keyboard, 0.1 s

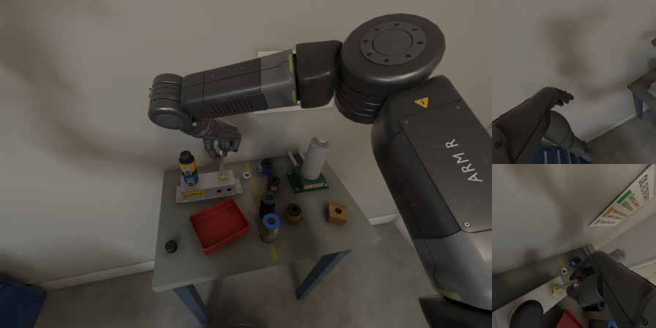R -57 363 400, 0 100 0, 70 0 71, 3, tips 13 34 124, 17 59 125, 6 44 64, -10 40 57, -22 41 51. L -446 118 242, 0 100 0, 21 0 -98, 96, tips 15 12 123, 21 -106 124, 4 -106 125, -13 -107 122, -28 -104 102. Base. Head -12 38. Camera 1306, 2 70 71, 100 -3 0

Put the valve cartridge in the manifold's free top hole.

R> q12 z2
